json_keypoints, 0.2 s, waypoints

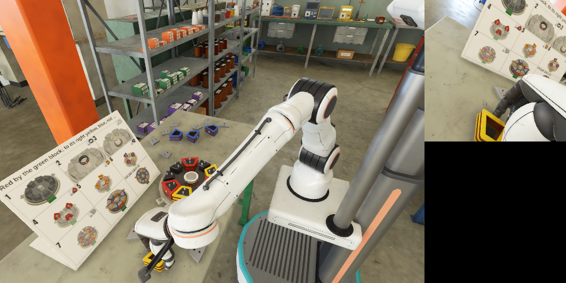R 435 538 31, 0 1 -100, 95 -31 0, 29, tips 21 31 177, 21 101 178, 9 62 104, -14 57 93, -30 55 84. Base. Camera 166 790 660, 32 -75 -58, -92 -39 0
{"arm": {"points": [434.7, 536.6, 150.9, 411.2, 545.4, 31.0, 457.8, 530.0, 30.9], "thumb": [21.1, 31.2, 176.6], "index": [21.5, 100.8, 178.2], "middle": [9.3, 62.3, 104.3], "ring": [-14.2, 57.2, 93.3], "little": [-30.2, 55.4, 83.9]}, "base": [0.0, 0.0, 0.000]}

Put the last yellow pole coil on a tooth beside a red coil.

{"arm": {"points": [434.6, 536.6, 151.2, 419.3, 542.8, 31.2, 449.7, 532.7, 31.1], "thumb": [23.1, 56.2, 170.6], "index": [24.5, 75.8, 171.2], "middle": [9.3, 61.3, 99.8], "ring": [-14.2, 57.2, 89.7], "little": [-29.1, 55.4, 80.1]}}
